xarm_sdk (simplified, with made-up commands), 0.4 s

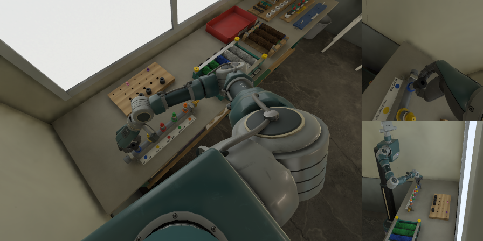R 349 49 129, -1 2 -100, -3 100 2, 24, tips 16 26 124, 24 65 126, 6 65 125, -10 42 56, -22 42 51. Base. Head -34 66. Camera 102 -37 753, 33 -23 -91, -57 -82 0
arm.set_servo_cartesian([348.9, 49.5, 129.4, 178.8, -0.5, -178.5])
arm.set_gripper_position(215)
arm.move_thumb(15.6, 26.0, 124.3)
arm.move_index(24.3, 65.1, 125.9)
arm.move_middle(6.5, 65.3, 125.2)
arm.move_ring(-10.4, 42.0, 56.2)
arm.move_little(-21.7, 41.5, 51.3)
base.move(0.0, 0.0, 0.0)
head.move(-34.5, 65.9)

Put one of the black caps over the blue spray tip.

arm.set_servo_cartesian([349.1, 49.7, 114.6, 178.9, -0.3, -178.5])
arm.set_gripper_position(82)
arm.move_thumb(17.0, 40.8, 120.3)
arm.move_index(22.8, 56.3, 123.6)
arm.move_middle(6.3, 58.6, 122.9)
arm.move_ring(-10.6, 42.2, 55.8)
arm.move_little(-21.3, 41.5, 51.3)
